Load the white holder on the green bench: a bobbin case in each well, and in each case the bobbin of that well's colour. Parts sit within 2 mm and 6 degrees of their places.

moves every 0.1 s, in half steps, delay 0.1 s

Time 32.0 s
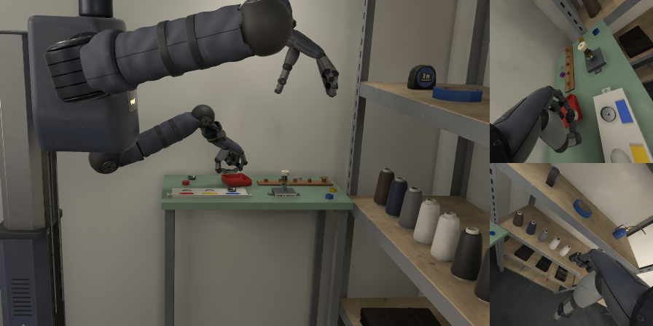C514 R536531554500600500600500506096t515488623i521606624m504606625r487607622l472604602e508498472 L488614661492598515413501450013t517473606i517433608m506456568r490459561l479460555e399595622

L441510435498488501500e435486461
L453512448498486501500e444482477
L467516465498488501500e460484487
L482516479498492501500e475488495
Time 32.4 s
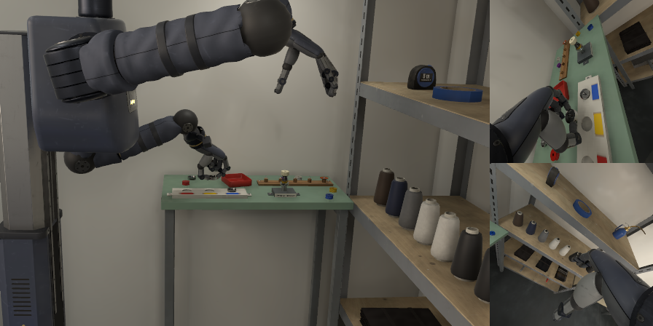C514 R536531553500600500600500506096t515488623i521606624m504606625r487607622l472604602e508498472 L477617649490599514419500441013t517473606i517433608m506456568r490459561l479460555e386592616

L492510491
hold
Lt499500500i501504499r500500499
hold
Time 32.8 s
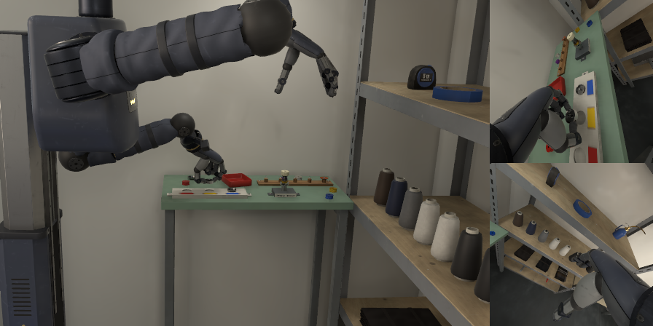C514 R536531554500600500600500506096t515488623i521606624m504606625r487607622l472604602e508498472 L476618649490599514420500441013t517473606i517434608m506456568r490459561l479460555e385591616

L500502500
L500512500e495496507
L502522499e491494511
L501524502e494494505
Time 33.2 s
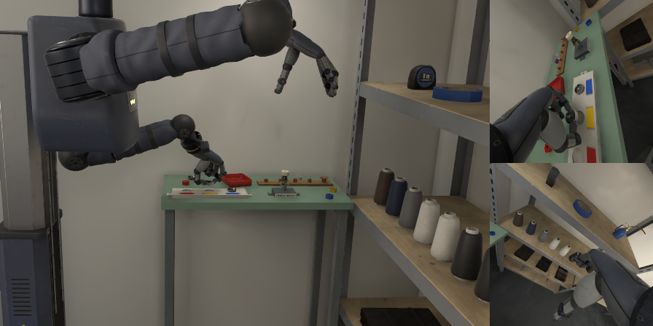C514 R536531553500600500600500506096t515488623i521606624m504606625r487607622l472604602e508498472 L477620649490599514419500441014t517474607i518434608m506456568r490459561l479460555e384590617

L500522500e494496500
L499516498e494496505
L500510500e495494512
Le498496510
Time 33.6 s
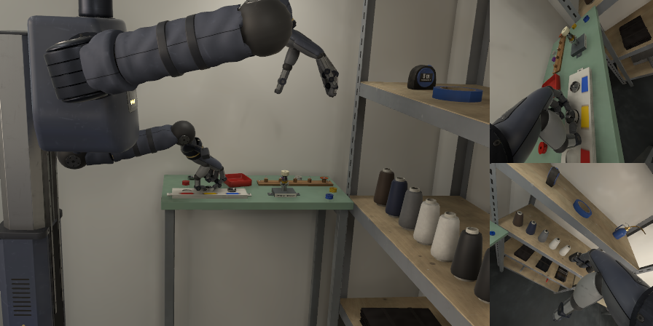C514 R536531553500600500600500506096t515488623i521606624m504606625r487607622l472604602e508498472 L477624649490598514419500441014t517474607i518434608m506456568r490459561l479460555e383589618

L500500500
hold
hold
Li500502499
Li500501500
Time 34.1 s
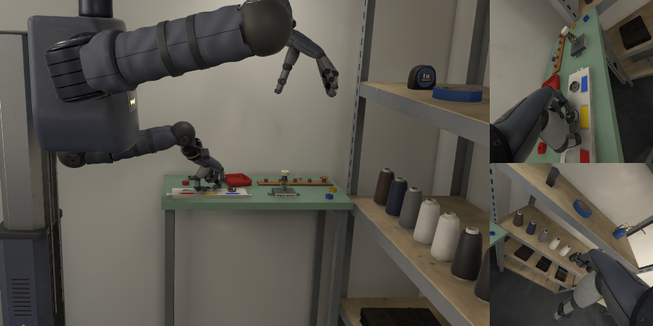C514 R536531553500600500600500506096t515488623i521606624m504606625r487607622l472604602e508498472 L477624649490599514419500441014t517474607i518434608m506456568r490459561l479460555e383589619

Lt500501500i500499500
Lt500503500i500498500
Lt500504500i500497500
Lt499505500i499496500
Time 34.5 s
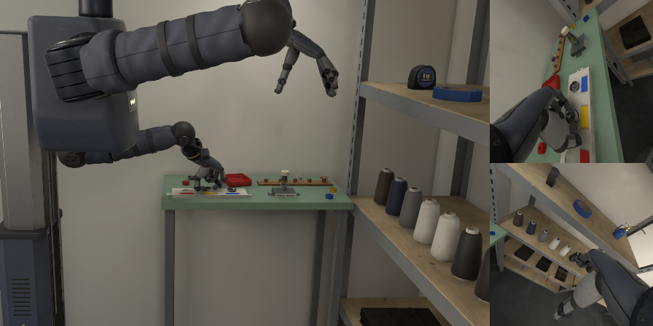C514 R536531554500600500600500506096t515488623i521606624m504606625r487607622l472604602e508498472 L477624649490599514419500441017t517476607i518432608m506456568r490459561l479460555e383589619

Li499495500m500500503r500500502l500500502
Lt500501500m500500504r500501503
Lm500500504l500500503
Lm500500503r500500502
